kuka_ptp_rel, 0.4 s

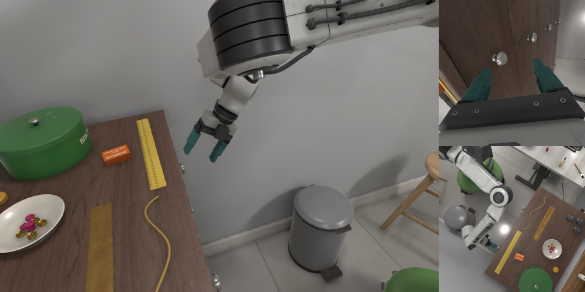R joints -41 87 118 98 -46 -76 152, 848 66 98, 41 41 -81, -57 -57 -58, 77. Torso joints 438. Camera 495 547 551, 42 -69 -59, -88 -47 -7

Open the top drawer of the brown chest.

PTP_REL {A1 0.25, A2 -2.72, A3 1.36, A4 -6.61, A5 1.53, A6 4.43, A7 2.87}
